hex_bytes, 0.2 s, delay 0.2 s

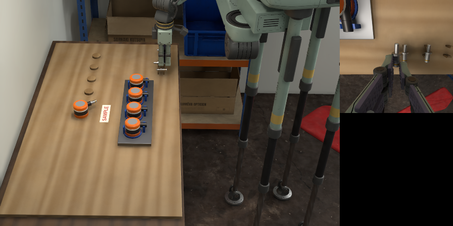R 2 1045 1685, 1 100 1, 0 -1 100, 9. Base. Camera 1932, 1 61 79, 100 -2 0

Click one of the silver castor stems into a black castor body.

8246A2898800800800FFF800800800
